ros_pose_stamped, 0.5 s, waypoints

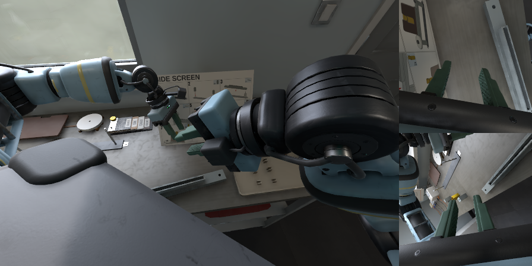R 313 138 328, -1 74 -67, 0 -67 -74, 26. L 455 283 143, 2 -42 -91, -98 -20 7, 46. Base. Head 29 49. Camera 172 37 553, 58 31 -75, 48 -88 0
right_pose: {position: {x: 0.3128, y: 0.1382, z: 0.3276}, orientation: {x: -0.913, y: 0.000, z: 0.005, w: 0.407}}
right_gripper: {position: 0.0261}
left_pose: {position: {x: 0.4553, y: 0.2829, z: 0.1432}, orientation: {x: 0.763, y: -0.610, z: 0.142, w: 0.160}}
left_gripper: {position: 0.0462}
base: {forward: 0.0000, left: 0.0000, turn_left: 0.000}
head: {pan: 0.497, tilt: 0.851}

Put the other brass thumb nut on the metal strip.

right_pose: {position: {x: 0.3128, y: 0.1383, z: 0.3276}, orientation: {x: -0.913, y: 0.000, z: 0.005, w: 0.407}}
left_pose: {position: {x: 0.5210, y: 0.1121, z: 0.1249}, orientation: {x: 0.798, y: -0.530, z: 0.229, w: 0.176}}
base: {forward: -0.0003, left: 0.0000, turn_left: 0.000}
